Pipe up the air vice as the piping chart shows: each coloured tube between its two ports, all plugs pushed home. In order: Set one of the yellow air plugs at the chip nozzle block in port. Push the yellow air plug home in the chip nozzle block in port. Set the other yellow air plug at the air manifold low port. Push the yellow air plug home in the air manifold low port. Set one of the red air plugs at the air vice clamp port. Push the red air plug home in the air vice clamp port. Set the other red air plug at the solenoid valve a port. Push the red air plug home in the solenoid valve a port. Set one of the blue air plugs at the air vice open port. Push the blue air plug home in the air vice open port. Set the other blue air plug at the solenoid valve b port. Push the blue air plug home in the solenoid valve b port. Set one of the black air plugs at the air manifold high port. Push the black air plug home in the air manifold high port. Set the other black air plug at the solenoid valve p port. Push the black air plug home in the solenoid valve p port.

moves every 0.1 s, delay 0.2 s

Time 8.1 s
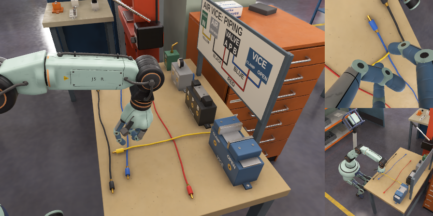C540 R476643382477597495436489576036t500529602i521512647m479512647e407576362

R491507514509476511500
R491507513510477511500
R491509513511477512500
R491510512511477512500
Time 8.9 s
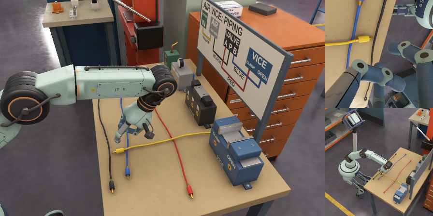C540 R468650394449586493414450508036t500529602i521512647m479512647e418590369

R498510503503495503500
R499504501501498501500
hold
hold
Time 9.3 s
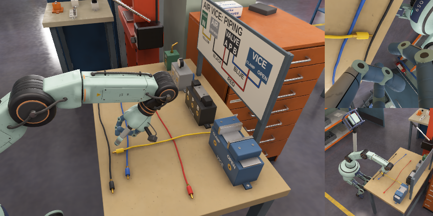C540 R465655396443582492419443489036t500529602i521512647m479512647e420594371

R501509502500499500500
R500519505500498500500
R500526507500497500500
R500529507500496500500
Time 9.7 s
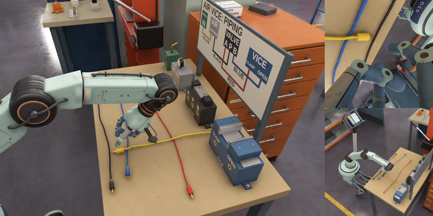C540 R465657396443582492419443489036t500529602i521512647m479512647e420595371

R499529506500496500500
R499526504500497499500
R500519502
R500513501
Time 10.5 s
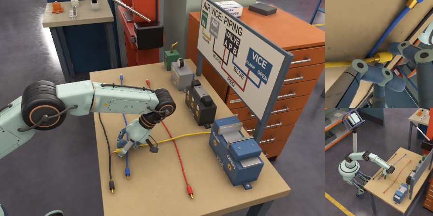C540 R465675400444582488420443483036t500529602i521512647m479512647e423601375

Ri492495500m508495500
Ri486492494m514492494
Ri486492494m514492494
Ri486492492m515491491
Ri484493491m516493491
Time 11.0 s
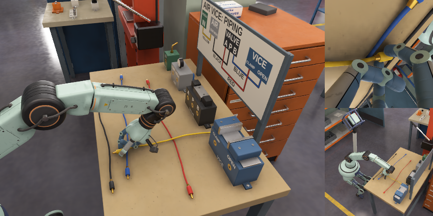C540 R465675400444582488420443483027t500529602i515509646m484509646e423601375

Ri484495491m516495491
Ri484497492m516498492
Ri484498492
hold
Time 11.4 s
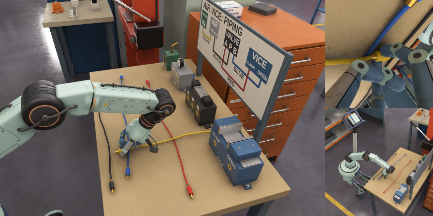C540 R465675400444582488420443483021t500529603i513503644m487503643e423601375

Rt500499498m515498492
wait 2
R494490498500501500500
R487479497500503500500
R479470496500508500500
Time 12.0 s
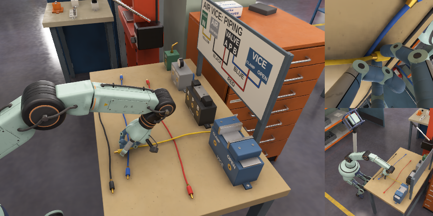C540 R465675400444582488420443484020t500528601i513503644m488503643e423601375

R474466495500512500500
R470464495500514500500
R468465496500515501500
R466466499500516501500
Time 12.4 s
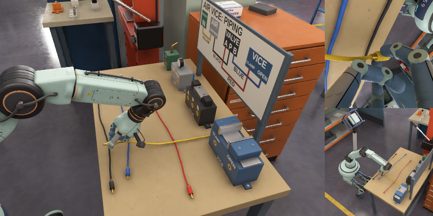C540 R455662398443582496418443495020t500528601i513503644m488503643e415587371

R466467502500516500500
R465468504500516500500
R466469506500517501500
R465470510500517501500
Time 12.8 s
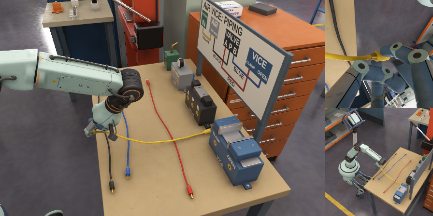C540 R440647399444582510419443514020t500528601i513503643m488502643e399571364

R465472514500517501500
R466474519500516501500
R467476523500516501500
R470480527500515500500
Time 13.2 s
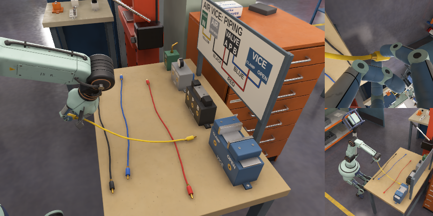C540 R424634404448582524426443535020t500528600i513503643m488502643e382560358

R474483529500513500500
R481488526500510500500
R487492520500507501500
R494496511
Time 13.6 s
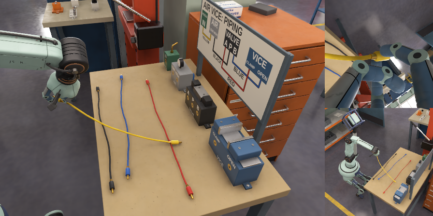C540 R412626416455582534434443550020t500528601i513503643m488502643e368555353

R499499503501501500500
R500500500
hold
hold
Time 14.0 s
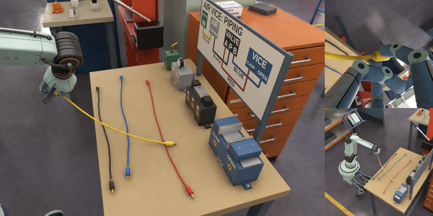C540 R410624420456582537437443552020t500528601i513503643m488502643e366554352

hold
hold
hold
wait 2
B501501499
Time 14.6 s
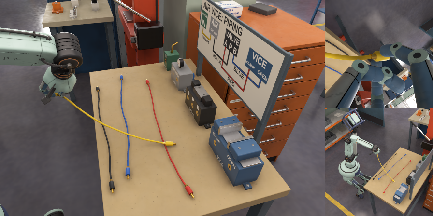C540 R410624420456582537437442552020t500528601i513503643m488502643e366554352

B503505498
B506510496
B508515494
B511519492
B514523490
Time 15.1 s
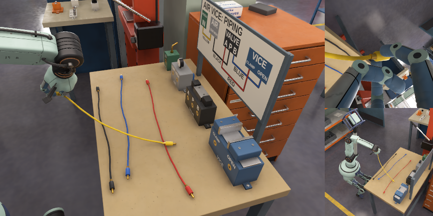C540 R410624421456582537437442552020t500528600i513503643m488502643e366554354

B516526488
B517530487
B519532486
B520534485
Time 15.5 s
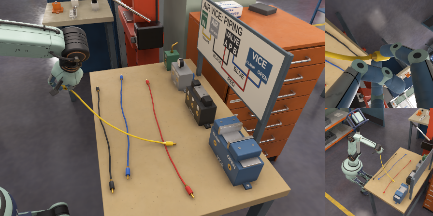C540 R413624432457582539439442554020t500528601i513503643m488502643e367554365

B521535484
B522536484
B522536484
B521536484
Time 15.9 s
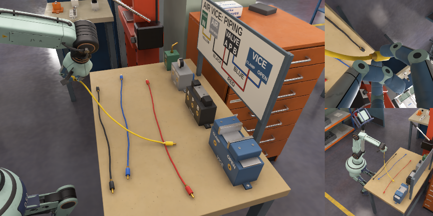C540 R419624446459582541442442557020t500528601i513503643m488502643e369554382

B520534485
B519533486
B518530487
B516527488
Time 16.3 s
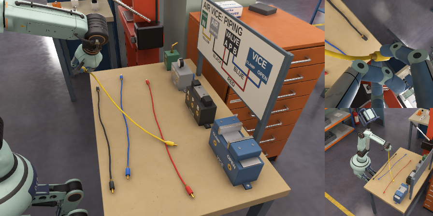C540 R424624460461582542444442560020t500528600i513503643m488502643e372554399

B514524489
B512520491
B510516493
B506511495
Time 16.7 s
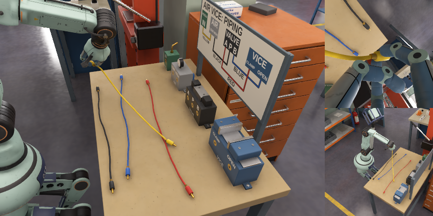C540 R430624473463582544447442562020t500528601i513503643m488502643e375554413

B503506497
hold
hold
hold
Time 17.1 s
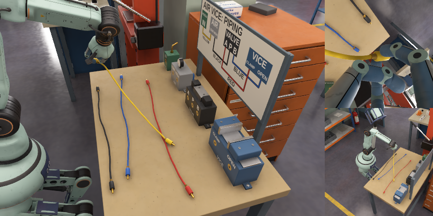C540 R433625478463582544448442563020t500528600i513503643m488502643e377554419

hold
hold
hold
hold
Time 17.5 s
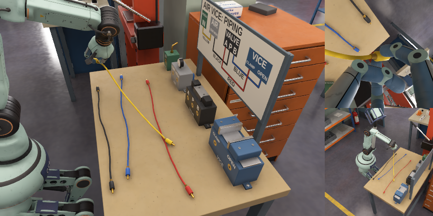C540 R433624477463582544448442563020t500528601i513503643m488502643e377554418

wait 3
R503488497
R506475495499500499500
R510463494498500498500
R512455494497500498500
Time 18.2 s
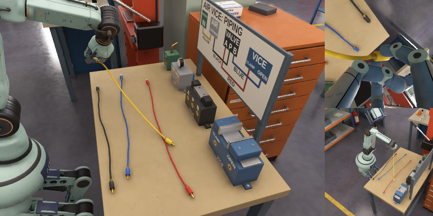C540 R433624477463582544448442563020t500528601i513503643m488502643e377554418

R514449496496500497500
R515447500495500496500
R516447506494500496500
R518450514494501496500
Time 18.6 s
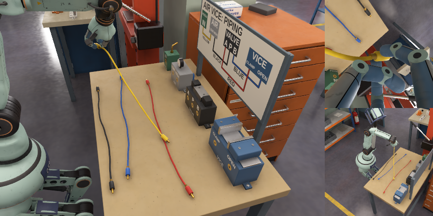C540 R437606475466584542446446565020t500528601i513503643m488502643e378554419

R519461528495509496500
R520474540496518497500
R517495546498524499500
R515514548500526500500
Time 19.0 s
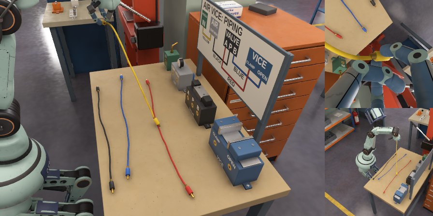C540 R445584478473590535445456571020t500528600i513503643m488502643e389558425

R513525546503527500500
R512532542505527500500
R510535537506527500500
R510537535507528500500
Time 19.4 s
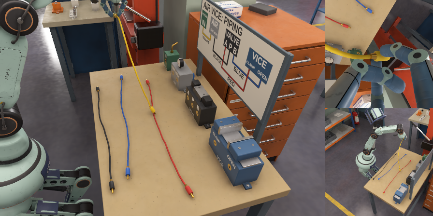C540 R453585501489591540477458588020t500528600i513503643m488502643e393561431

R510538532507528499500
R510539530507527498500
R511540530506527497500
R512541529504527497500
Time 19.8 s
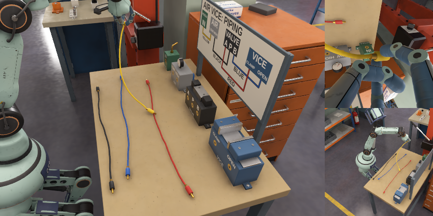C540 R459601516507587549514451586020t500528601i513503643m488502643e389559430

R514543528503528498500
R516543527502528499500
R519543527500528499500
R522545526500528499500
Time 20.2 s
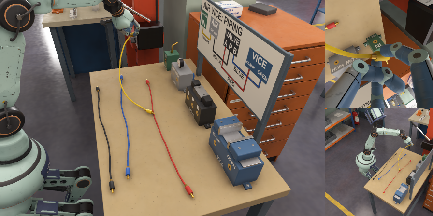C540 R464616527527584548541445573020t500528600i513503644m488502643e389560434

R525545523500526499500
R529544520500526499500
R532541517500524499500
R532536513500520500500
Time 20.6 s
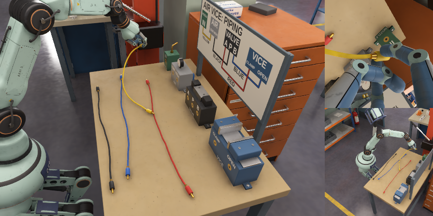C540 R475637539546584531569445546020t500528601i513503643m488502643e397570450

R528527507500512500500
R521518502500505499500
R511509500
R503503500500501499500
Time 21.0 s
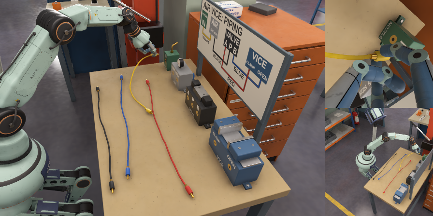C540 R489652544552584516580446525020t500528601i513503643m488502643e406585464

hold
hold
hold
hold
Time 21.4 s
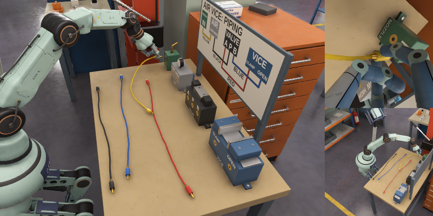C540 R491654544553583515580445523020t500528600i513503643m488502643e408588466

hold
R501507503501500499500
R503514506
R505518509500500499500
R507519509500500498500
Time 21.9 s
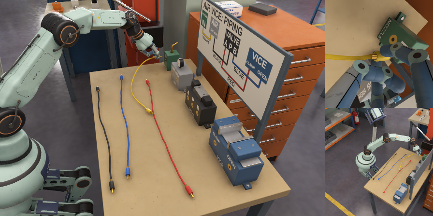C540 R492655545553583515580445523020t500528601i513503643m488502643e408588466

R507515508501501498500
R507509505501501498500
R505504503
hold
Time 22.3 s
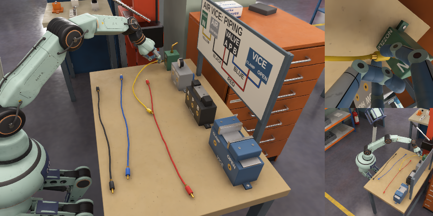C540 R494663549555582516579443522020t500528601i513503643m488502643e410594470

hold
hold
hold
hold
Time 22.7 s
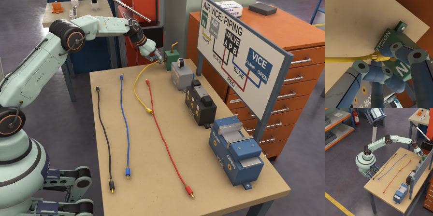C540 R496664549556581516578442522020t500528601i513503643m488502643e410595471

R501499500
R502499500
R504500501
R505500502
R506500502
R508499502
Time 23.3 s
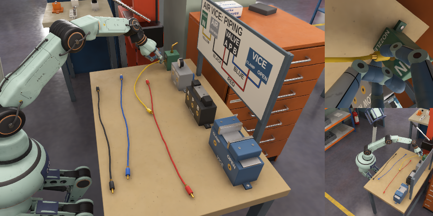C540 R497664550556581516578442522020t500528600i513503643m488502643e411596471

R509499502
R508500502
R505500502
hold
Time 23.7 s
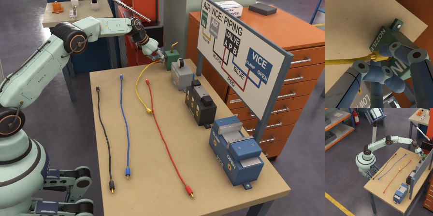C540 R499663550556581516578442522020t500528601i513500643m488500642e412599472

R501501500
R499501499
hold
hold
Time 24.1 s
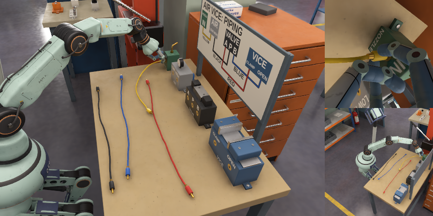C540 R500663551556581516578442522020t500528600i513499642m487498641e412599472

hold
hold
Rt500501502i507504499m493504499
Rt500500499
Ri507504499m493504499
